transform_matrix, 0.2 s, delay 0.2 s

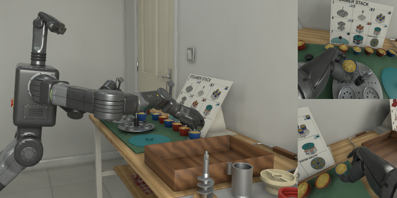R 653 -306 91, 48 50 -72, 72 -70 -1, 44, tips 15 7 124, 15 87 126, 6 44 74, -10 40 66, -22 39 59. L 536 37 78, 19 -67 -72, -96 -28 0, 32, tips 15 -15 124, 15 -80 125, 6 -45 63, -10 -42 56, -22 -41 51. Base. Camera -44 -1500 443, 37 91 -17, 93 -38 0
right matrix: 0.505 0.718 0.479 0.653 0.516 -0.696 0.500 -0.306 0.692 -0.005 -0.722 0.091; gripper: 0.044; thumb: 0.015 0.007 0.124; index: 0.015 0.087 0.126; middle: 0.006 0.044 0.074; ring: -0.010 0.040 0.066; little: -0.022 0.039 0.059
left matrix: 0.208 -0.959 0.194 0.536 -0.690 -0.284 -0.666 0.037 0.693 0.004 -0.720 0.078; gripper: 0.032; thumb: 0.015 -0.015 0.124; index: 0.015 -0.080 0.125; middle: 0.006 -0.045 0.063; ring: -0.010 -0.042 0.056; little: -0.022 -0.041 0.051
base: 0.000 0.000 0.000

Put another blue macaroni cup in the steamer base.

right matrix: 0.504 0.716 0.483 0.663 0.515 -0.698 0.498 -0.294 0.693 -0.002 -0.721 0.068; little: -0.021 0.039 0.059
left matrix: 0.207 -0.959 0.194 0.536 -0.690 -0.284 -0.666 0.038 0.693 0.004 -0.721 0.066; gripper: 0.017; thumb: 0.016 -0.028 0.122; index: 0.016 -0.067 0.124; little: -0.021 -0.041 0.052
